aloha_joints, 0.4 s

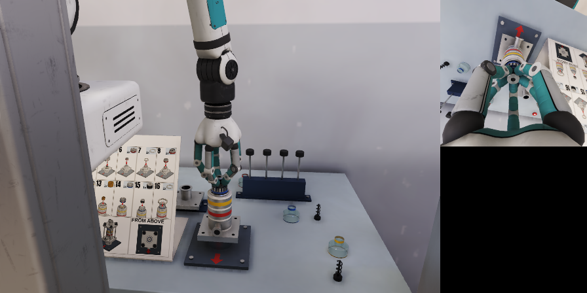R joints 33 35 130 -1 15 -85, 377 -203 189, 0 0 -100, 60 80 0, 17, tips 0 -18 145, 16 -6 145, 9 13 145, -10 13 145, -17 -6 145. Torso joints 936. Base. Camera -326 -287 520, 94 11 -34, 11 -99 -1
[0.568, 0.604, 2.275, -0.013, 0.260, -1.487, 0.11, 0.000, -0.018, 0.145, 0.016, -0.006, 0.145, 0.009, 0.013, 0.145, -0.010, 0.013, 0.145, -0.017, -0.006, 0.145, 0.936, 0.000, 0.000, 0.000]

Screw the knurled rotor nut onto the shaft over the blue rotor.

[0.571, 0.605, 2.277, -0.001, 0.256, -0.632, 0.02, 0.000, -0.004, 0.138, -0.004, 0.002, 0.133, 0.000, -0.003, 0.134, 0.000, -0.003, 0.134, 0.001, -0.001, 0.134, 0.936, 0.000, 0.000, 0.000]
